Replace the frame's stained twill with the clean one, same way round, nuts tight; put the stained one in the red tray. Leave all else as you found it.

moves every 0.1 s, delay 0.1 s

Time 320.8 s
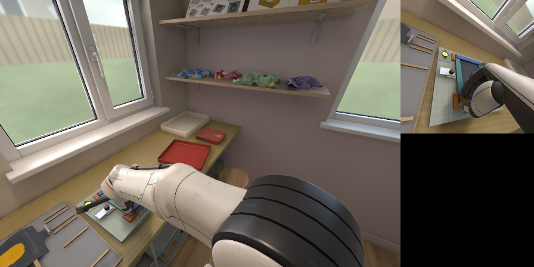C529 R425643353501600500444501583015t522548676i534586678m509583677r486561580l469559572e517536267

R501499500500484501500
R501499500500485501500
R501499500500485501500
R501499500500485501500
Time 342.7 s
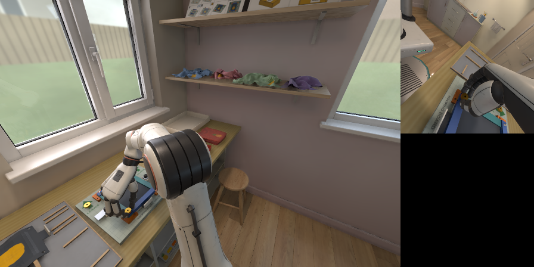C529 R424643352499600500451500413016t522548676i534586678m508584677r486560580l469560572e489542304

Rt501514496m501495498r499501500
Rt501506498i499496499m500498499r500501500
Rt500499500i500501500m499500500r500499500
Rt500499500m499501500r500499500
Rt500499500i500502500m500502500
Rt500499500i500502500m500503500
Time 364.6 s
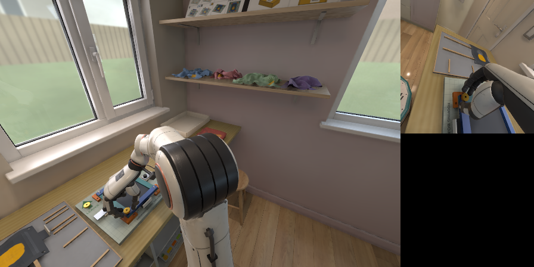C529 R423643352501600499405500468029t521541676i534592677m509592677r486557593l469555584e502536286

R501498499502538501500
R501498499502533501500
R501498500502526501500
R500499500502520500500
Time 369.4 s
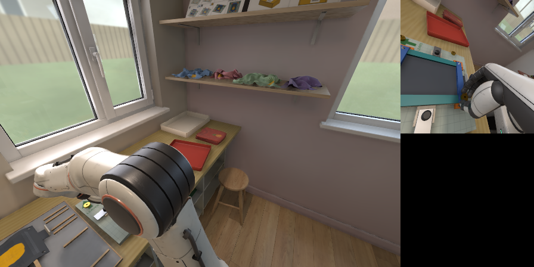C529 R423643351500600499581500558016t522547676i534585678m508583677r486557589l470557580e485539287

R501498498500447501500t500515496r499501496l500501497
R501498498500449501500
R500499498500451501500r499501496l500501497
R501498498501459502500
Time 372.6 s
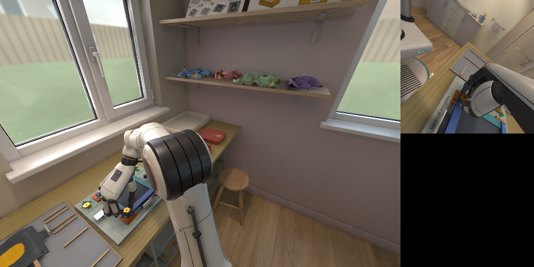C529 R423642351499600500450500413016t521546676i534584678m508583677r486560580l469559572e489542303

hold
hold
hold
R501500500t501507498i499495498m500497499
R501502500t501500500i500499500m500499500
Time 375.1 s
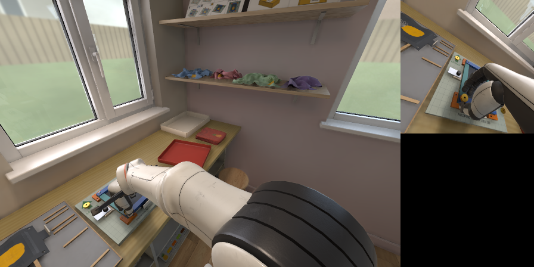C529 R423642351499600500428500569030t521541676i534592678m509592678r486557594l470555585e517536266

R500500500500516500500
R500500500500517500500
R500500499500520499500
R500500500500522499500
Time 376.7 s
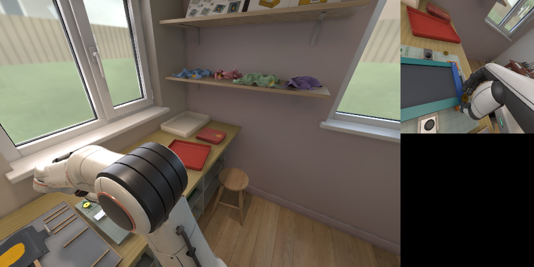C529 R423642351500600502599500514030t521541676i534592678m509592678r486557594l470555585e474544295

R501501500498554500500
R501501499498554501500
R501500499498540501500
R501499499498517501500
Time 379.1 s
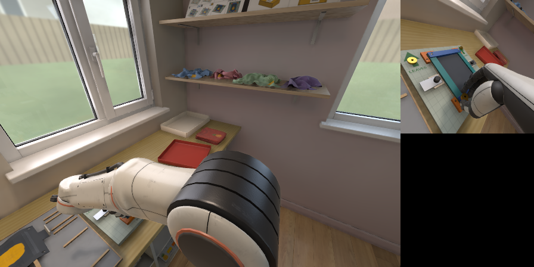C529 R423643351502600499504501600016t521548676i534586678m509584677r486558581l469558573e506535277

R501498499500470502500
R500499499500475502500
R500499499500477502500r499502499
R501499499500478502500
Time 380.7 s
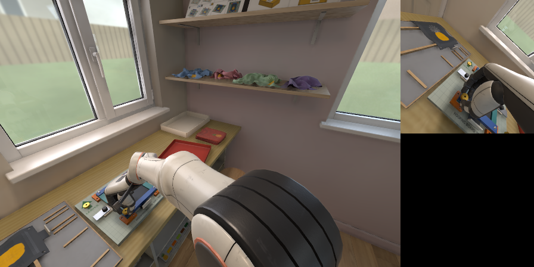C529 R422643351500600500404500529016t521548675i534586678m509583677r485561579l469559573e511535271

R500499500500476500500
R501500500500470500500
R501500501499468500500
R501501501499463500500
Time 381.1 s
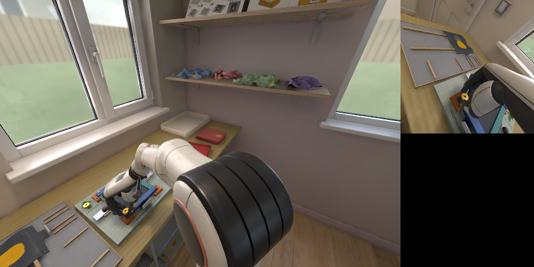C529 R422642351500600501400500493016t521548675i534586678m509584677r485561579l469559573e506535277

R501501500499456499500
R501501500499451499500
R501501500498448499500
R501500500498457498500
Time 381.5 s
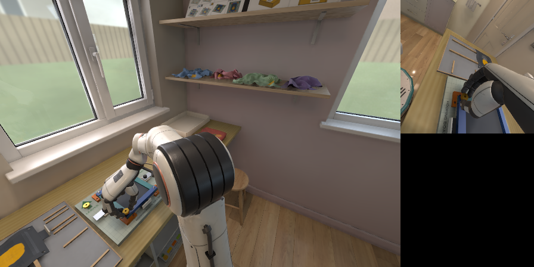C529 R422642351498600501427500432016t521548675i534586678m509584677r485561579l469559573e496538294

R500498501499477498500
R501497500
hold
Rt502511497m500496499
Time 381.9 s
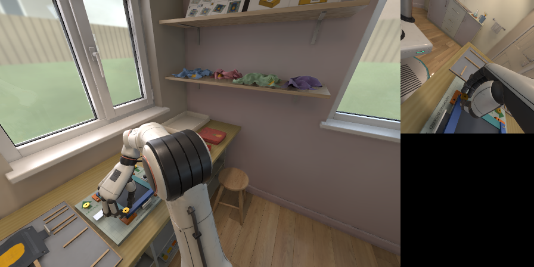C529 R422642351499600500451500413016t521548675i534586678m509584677r485561579l469559573e489541303

Rt501508498i498492497m500498499l500500499
hold
hold
Rl501500500
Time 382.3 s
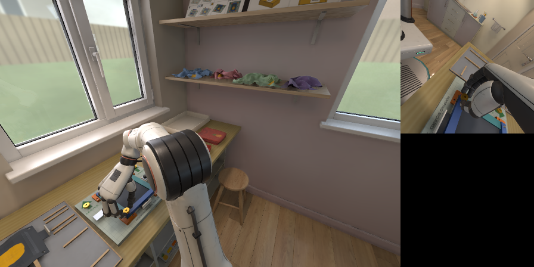C529 R423642351500600500450500413016t520547676i533585678m509584677r485561579l468559572e489541303

R501498499
hold
hold
hold
R500494499500505500500
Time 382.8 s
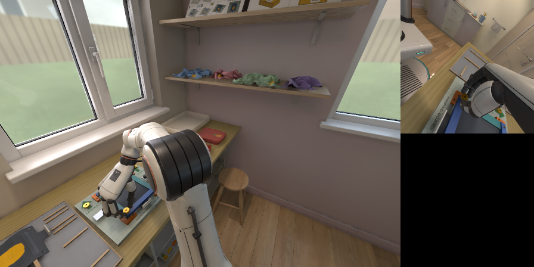C529 R423641351500600500450500413016t520547676i533585678m509584677r485561579l468560572e489541303

R500489497500511500500
R499491495500515500500t502510497
R497496493500517501500t502512497i499491498m500497499
R497499493500518501500t502514496i498491497m500496498
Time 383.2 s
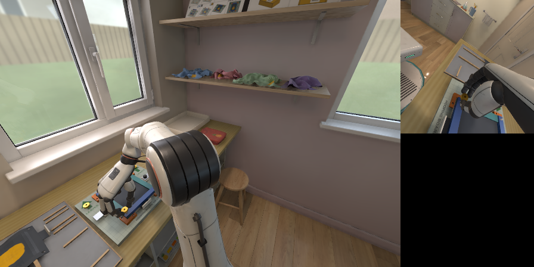C529 R422639349500600499433500426016t520547676i534585678m509584677r485561579l468560572e493539297

R497500492501518500500i498490497
R497500492501518500500t502514496
R497499492500519501500m500496499
R497499492500519501500
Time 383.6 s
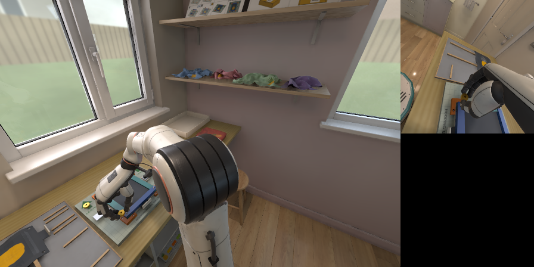C529 R420639346501600499415500447016t520547676i533585678m509584677r485561579l468560572e498537289

R497500492501518501500
R496500492501518501500
R497499492501518501500
R497499492501519501500
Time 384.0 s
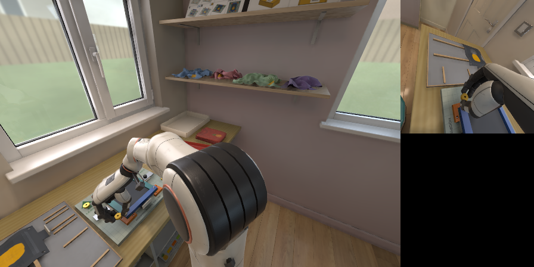C529 R418639343500600499405500470016t520547676i534585678m509584678r485561579l468559572e503536283

R497500492501519501500
R497500492501518500500
R496500492501518500500
R496500492501518501500
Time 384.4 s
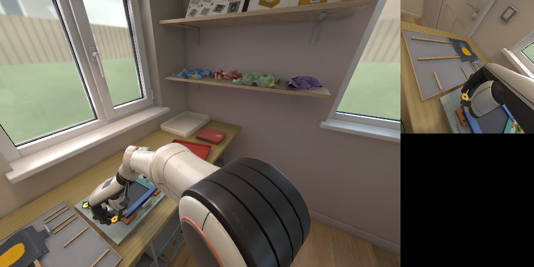C529 R417640340500600500400500498016t520547676i534585678m509584678r485561579l468559572e509535274

R497501493501518501500
R498511495501517500500
R499520497500514500500
R500522498500509500500
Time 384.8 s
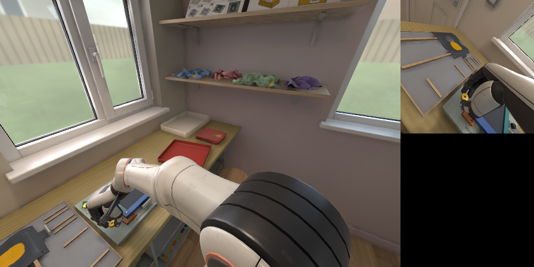C529 R415645337500600500404500527016t520547676i534585678m509584678r485561579l468560572e514536269

R501518499501505500500
R501510500
Rt502511497m500497499
Rt503513496
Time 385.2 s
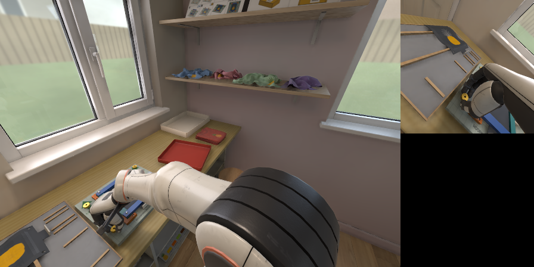C529 R415650337500600500405500531016t520547676i534585678m509584678r485561579l468559572e514536270

Rt502509498i499492498m500499500
Ri499492497
Rm500498499
R500500500i498492497
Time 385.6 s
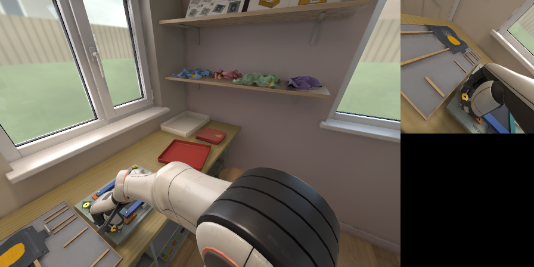C529 R415650337500600500405500531016t520547676i534585678m509584678r485561579l468559572e514536270

hold
hold
hold
Rt501505499i499496499m500499500
Rt500501500i501500500m500500501l500500501
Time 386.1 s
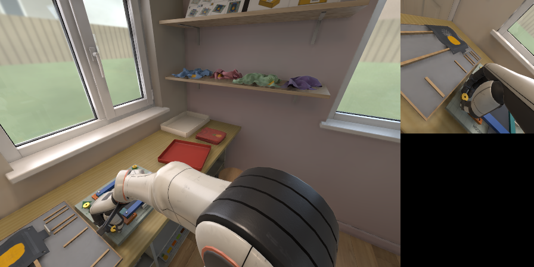C529 R415650337500600500405500531016t520547676i534585677m509584678r485561579l468559572e514536270

Rt500499500i500501500m500501500l500500501
Rt500498500i500502500m500502500l501500500
Rt500498500i499502500m500503500l501500500
Rt500497500i500503500m500503500
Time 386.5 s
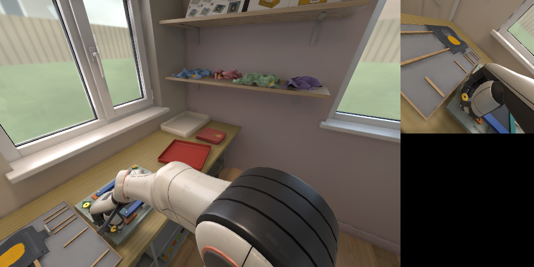C529 R415650337500600500405500531021t520544676i534587678m509585678r485561579l468560572e514536270

Rt501494500i500506500m500508500r501497504l501497503
Rt501495500i500506500r500498504l501498504
Rm500506500r500497509l501497508
Rr500500506l501499505
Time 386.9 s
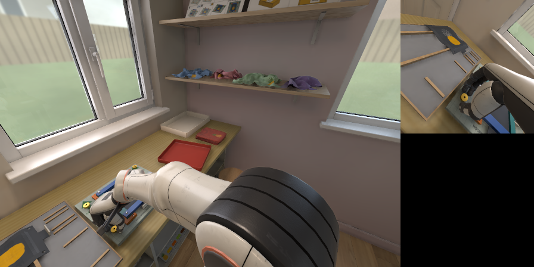C529 R415650337500600500405500531032t521539676i534593678m509592678r486559582l469557575e514536270

Rr500499504
Rr500500503l501500502
Rr500500503l501500502
Rr500500503l501500502
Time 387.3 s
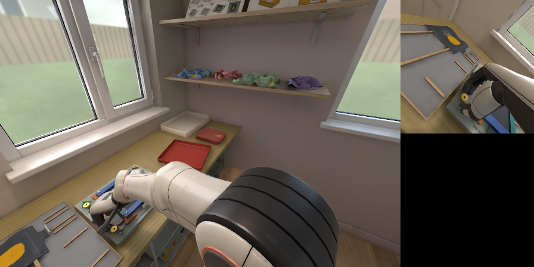C529 R415650337500600500405500531035t521539676i534594678m509595678r486558590l469556581e514536270

R500493500500501501500r500500503l500500503
R500481500500502502500
R503470504501503502500r500499502l501500502
R507465510501504503500l501500501
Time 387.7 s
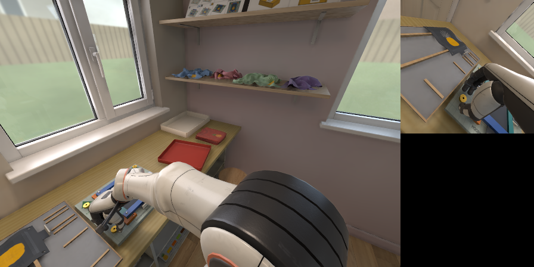C529 R415646337499600500405499532035t521539676i534594678m509595678r486558593l469556584e516536268

R513472520500504503500
R519486531500504502500
R523497540501504502500
R525501542501503501500
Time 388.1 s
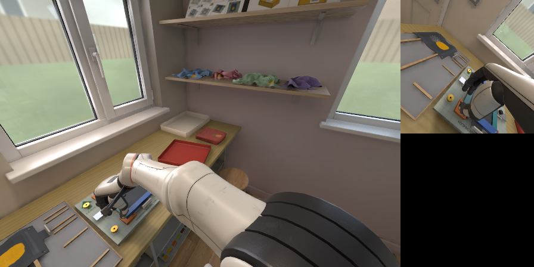C529 R421635348494600502408494539035t521539676i534594678m509595678r486557594l470556585e516537264

R526501542501503501500
R525501542501504502500
R524503541501504502500
R523506538502504502500
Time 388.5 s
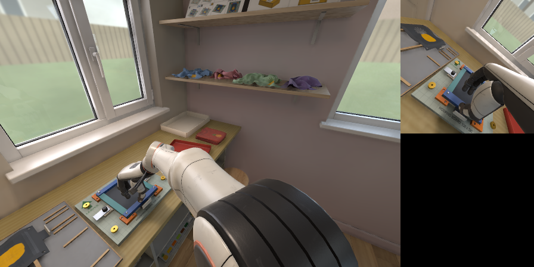C529 R432635366490599503410490543035t521539676i534594678m509595678r486557594l470556585e510535270

R517512527502505502500
R509518512502506502500
R503517501502505501500
R501509498
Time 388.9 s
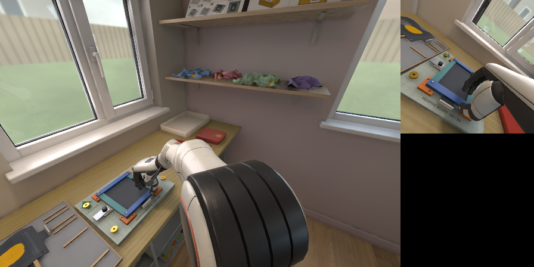C529 R437640376487599505414487549035t521539676i534594678m509595678r486557594l470556585e508535274

hold
R500499500501500500500
hold
hold
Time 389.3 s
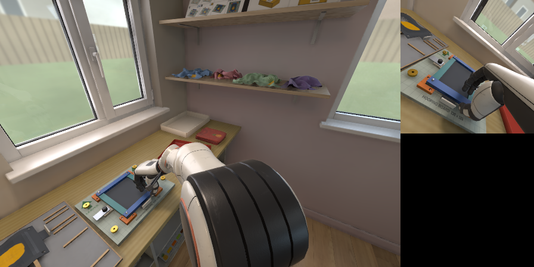C529 R437642376487599507415485550035t521539676i534594678m509595678r486557594l470556585e508535274

R499506499
R498511498501500500500
R499512499
R500509499
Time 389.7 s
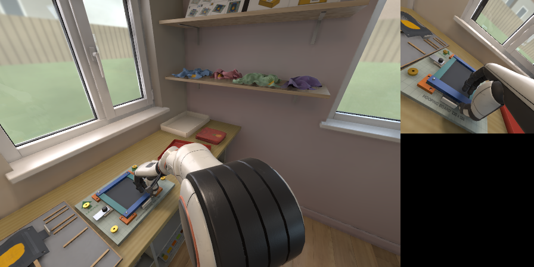C529 R437646375487599508415485550035t521539676i534594678m509595678r486557594l470556585e507535276

R501506500
hold
hold
R500499499
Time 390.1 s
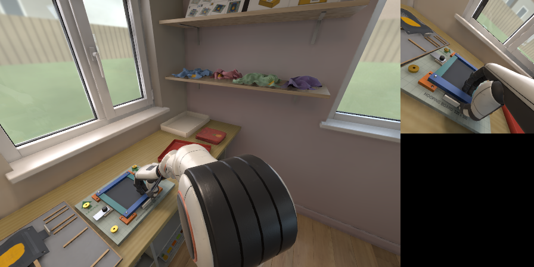C529 R437648376487599508415485550035t521539676i534594678m509595678r486557594l470556585e507535277

Rt500502500i500498500m500497500
Rt500508500i500492500m500491500
Rt500502500i500499500m500499500
Rt501509498i499496499m500496498r500500498l500500498
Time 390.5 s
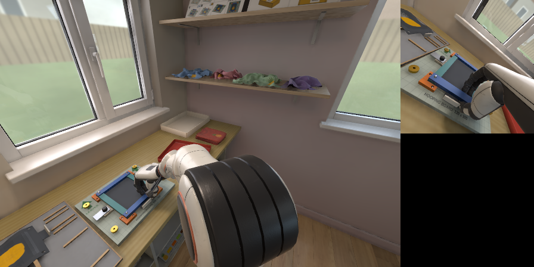C529 R437648375487599508415485550026t521543677i534590678m509589678r486557594l470556585e507535277

Rt500502500i500496500m500496500r500499500l501500500
Rt500503500i500496500m500496500r500500501
Ri500501500m500500499r500500501l500500501
Rt501511496i499498498m500497497r500501497l500500497
